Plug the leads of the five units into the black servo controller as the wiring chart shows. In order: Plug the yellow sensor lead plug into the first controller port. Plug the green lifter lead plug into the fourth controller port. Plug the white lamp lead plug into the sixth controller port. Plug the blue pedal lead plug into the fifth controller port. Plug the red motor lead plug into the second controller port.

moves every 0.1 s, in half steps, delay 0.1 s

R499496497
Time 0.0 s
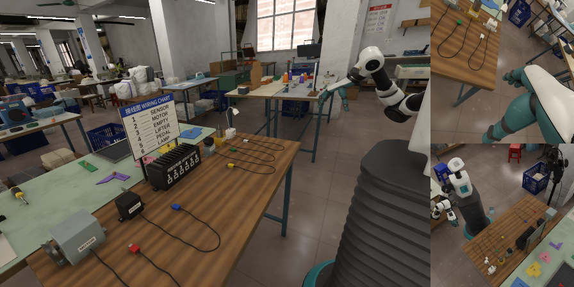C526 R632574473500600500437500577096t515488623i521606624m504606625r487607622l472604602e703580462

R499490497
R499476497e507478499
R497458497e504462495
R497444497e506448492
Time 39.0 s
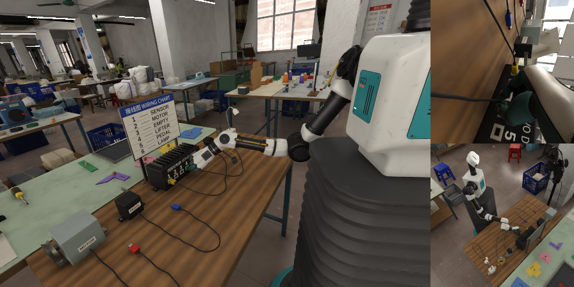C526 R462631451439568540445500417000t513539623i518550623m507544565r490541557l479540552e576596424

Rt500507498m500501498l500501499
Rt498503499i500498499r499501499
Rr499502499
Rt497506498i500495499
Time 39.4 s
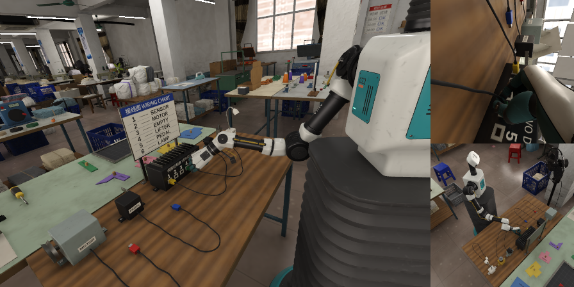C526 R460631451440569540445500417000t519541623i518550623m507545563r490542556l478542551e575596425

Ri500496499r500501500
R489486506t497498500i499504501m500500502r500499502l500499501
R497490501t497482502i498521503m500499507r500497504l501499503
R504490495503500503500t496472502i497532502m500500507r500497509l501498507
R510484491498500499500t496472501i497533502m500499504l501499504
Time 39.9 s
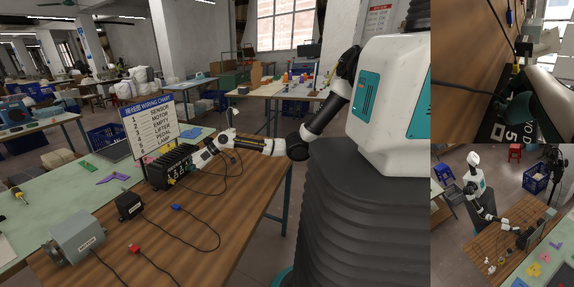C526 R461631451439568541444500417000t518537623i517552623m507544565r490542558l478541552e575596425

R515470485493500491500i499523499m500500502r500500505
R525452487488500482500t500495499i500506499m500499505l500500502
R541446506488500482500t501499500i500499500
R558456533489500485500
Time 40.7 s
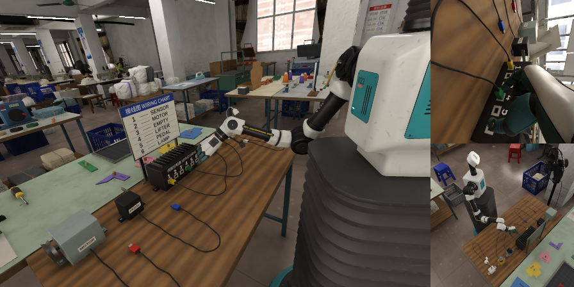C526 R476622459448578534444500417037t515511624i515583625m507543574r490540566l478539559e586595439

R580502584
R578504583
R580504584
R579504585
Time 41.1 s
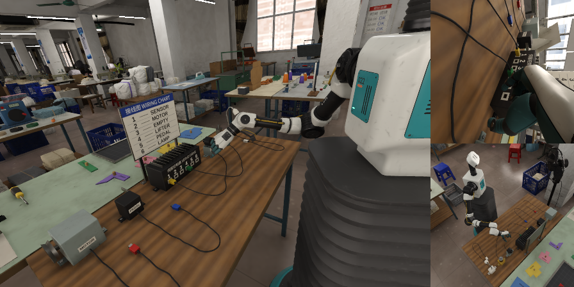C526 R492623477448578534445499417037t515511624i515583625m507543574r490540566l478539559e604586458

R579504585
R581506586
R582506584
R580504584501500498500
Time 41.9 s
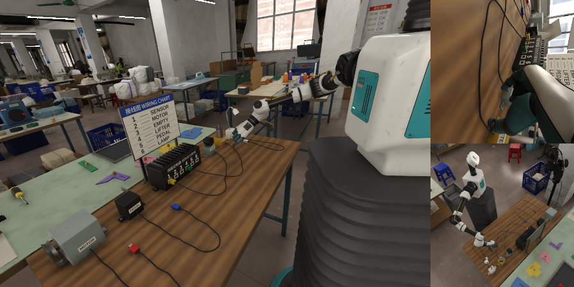C526 R522627511449578535445501417037t515511624i515583625m507543574r490540566l478539559e621549483

R572506576
R569510568
R554510551
R538506533
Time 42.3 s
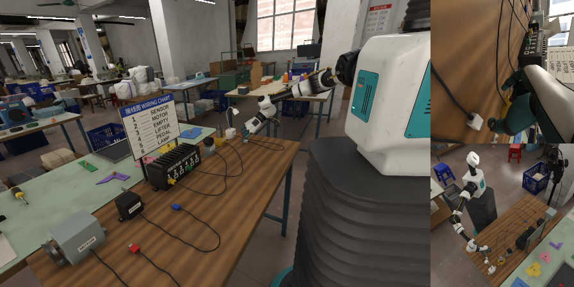C526 R536629527448578534445500417037t515511624i515583625m507543574r490540566l478539559e620546484

R520502515
R507498503
hold
hold
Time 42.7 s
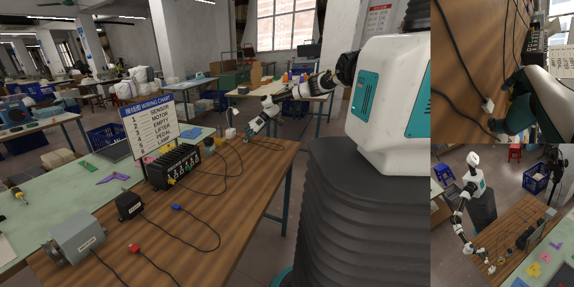C526 R541630532448578534445500417037t515511624i515582625m507543574r490540566l478539559e619549483

hold
hold
R499494497
hold
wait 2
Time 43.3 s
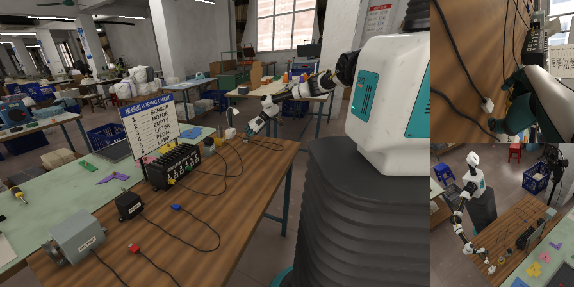C526 R541630532448579534445500417037t515511624i515582625m507543574r490540566l478539559e619549483

R497504501500502500500t500512500i500488500
R492516503
R488526503499504502500t500511500i500488500
R488528503t500509500i501488500
R492524503502502501500t500509500i501488500
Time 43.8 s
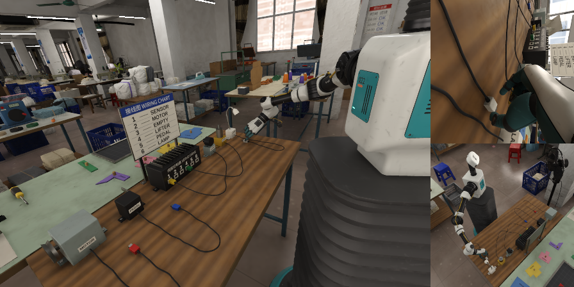C526 R540633533449579535444500417020t515522624i515571625m507543574r490540566l478539559e616554481

R494518500t500510500i500495500
Rt500504500i500496500
R500500496t500502499i500495499
Rt501509497i502487496m500500497r500500498l501500499
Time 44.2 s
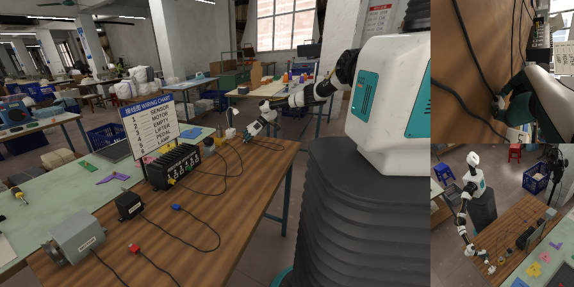C526 R538637534448578535443500418008t515530625i515562626m507543574r490540566l478539559e612559479

Rt502517494i503481492r500500497l501500497
Rt503519494i504480492m500500497r500500497
Rt503520493i504480492m500500497r500500497l501500498
Rm500500497r500500497l501500498
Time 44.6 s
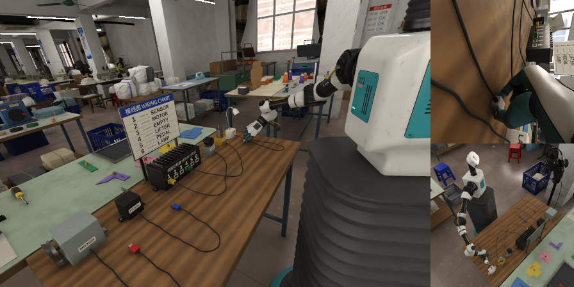C526 R538637534448578536443500418006t515530624i516559625m507543571r490540563l479540556e612559479

Rm500500497l500500498
Rt502519494m500500497r500500497l500500498
R500492494
R495478487t503519494m500500497r500501497l500501498
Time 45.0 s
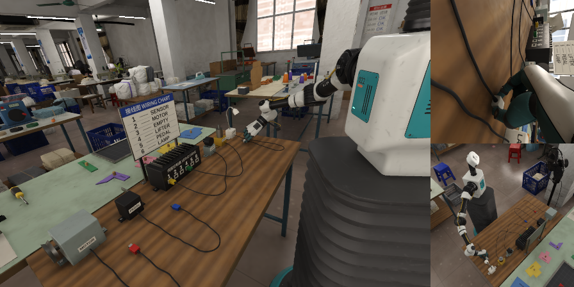C526 R538637534448578536443500418006t515531624i518560625m507544567r490540559l479540554e612559479

R481464473
R465456455499500502500
R456458440497500501500t504519494m500501498r500501499l500501499
R450460433497500503500
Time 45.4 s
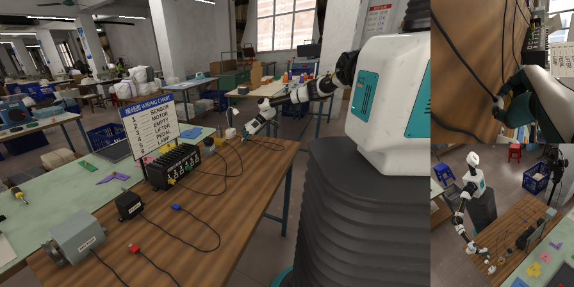C526 R534632528448578535443499418006t515531624i519559625m507544564r490541557l478541552e617554481

R444466426
R438476420r500501499
R434484414497500501500
R432488410
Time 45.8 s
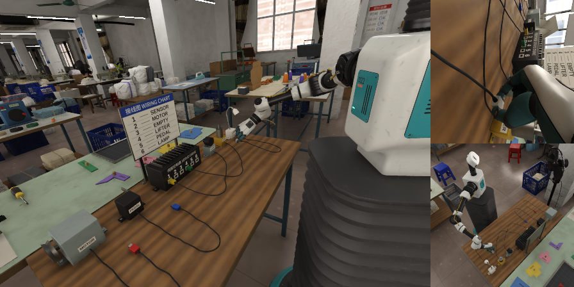C526 R523626514448578534443498418006t516530624i519559625m507545563r490542556l478542551e620548483

R429490411
R428490409t504520493r499501500
R427490411
R429490411
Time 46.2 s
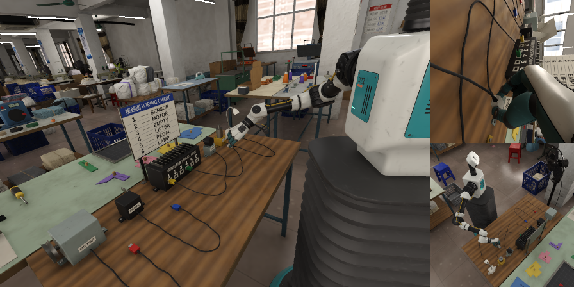C526 R509625497447578533443496418006t516531624i519560625m507545563r490543556l478542551e619561478

R429490411
R429492411
R429492411499500502500t505519494
R431492412
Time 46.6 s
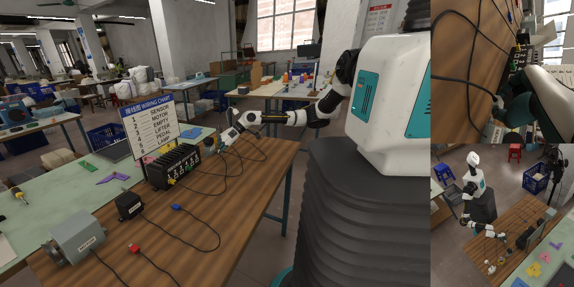C526 R496624479447578533443496418006t516531624i519560625m507545563r490543556l478542551e611580464

R430494418
R430500429
R433512454
R441524486
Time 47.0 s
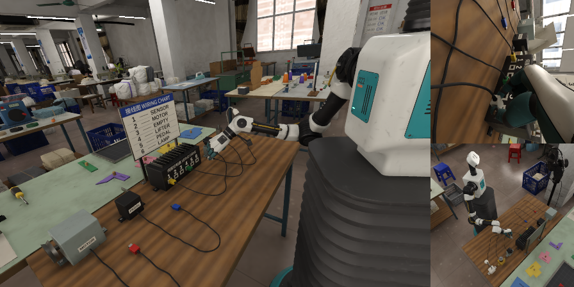C526 R482624465447578533443495418007t518530624i519559625m507545563r490543556l478542551e596593447

R454526511
R467518521
R479506515
R491498507
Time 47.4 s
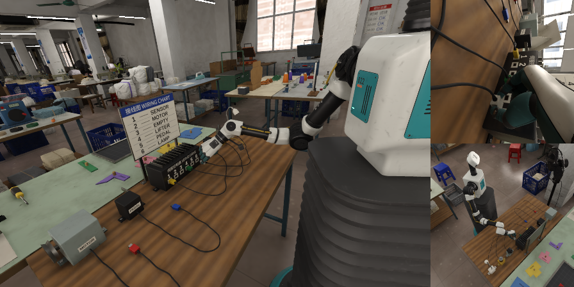C526 R473628466447578533443496418007t518530624i519559625m507545563r490543556l478542551e584593442

hold
hold
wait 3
R503498499
hold
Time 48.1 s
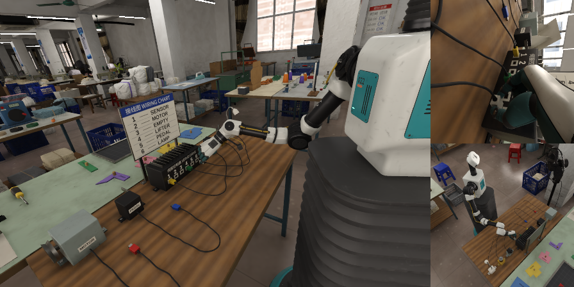C526 R472629467447578533443496418007t518530624i519559625m507545563r490543556l478542551e583592442

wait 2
R497496501504498502500
R493496506505494504500
R491496507
R492496508
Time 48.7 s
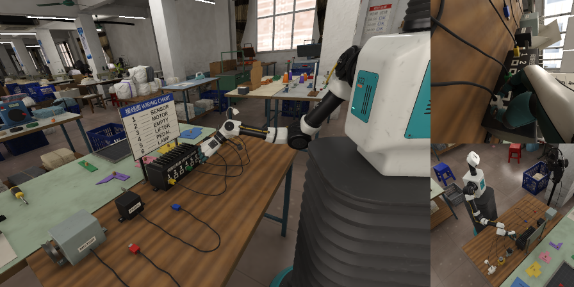C526 R471629468445577533444496417007t519530624i519559625m507545563r490543556l478542551e582592442

R494496504502498501500
R494494504
hold
R498496499
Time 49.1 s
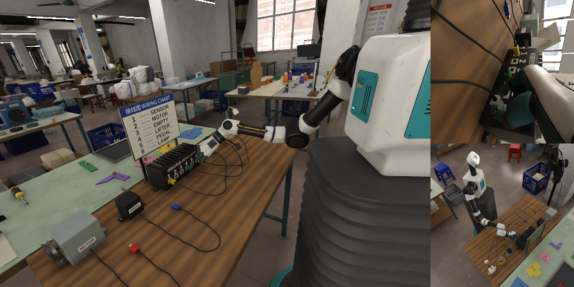C526 R470629469444576533446497416007t519530624i519560625m507545563r490543556l478542551e580591443

hold
hold
R496496505t502528489i503472487
R492496508t502532486i503468484
